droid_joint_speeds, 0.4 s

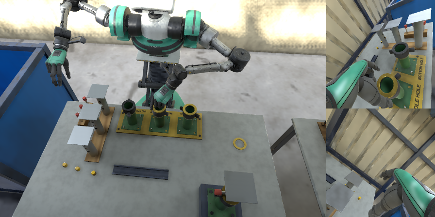R joints 58 115 -39 128 80 -27 33, 493 -371 392, 47 5 -88, 87 10 48, 94, tips 15 -8 124, 24 101 125, 6 102 125, -10 40 66, -21 39 60. L joints 82 58 -73 126 73 -61 30, 445 72 222, -9 -9 -99, -76 65 1, 61, tips 15 5 124, 16 -98 125, 6 -44 74, -10 -40 66, -21 -39 59. Torso joints 209. Base. Camera 1081 197 1074, -58 -9 -81, -14 99 -1

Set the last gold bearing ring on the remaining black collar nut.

[0.00, 0.00, 0.00, 0.00, 0.00, 0.00, 0.00, 0.01, 0.000, 0.000, 0.000, 0.000, 0.000, 0.000, 0.000, 0.000, 0.000, 0.000, 0.000, 0.000, 0.000, 0.000, 0.000, -0.02, 0.55, 0.22, -0.03, 0.46, 0.02, -0.55, 0.36, 0.000, 0.000, 0.000, 0.000, 0.000, 0.000, 0.000, 0.000, 0.000, 0.000, 0.000, 0.000, 0.000, 0.000, 0.000, 0.000, 0.000, 0.000, 0.000]
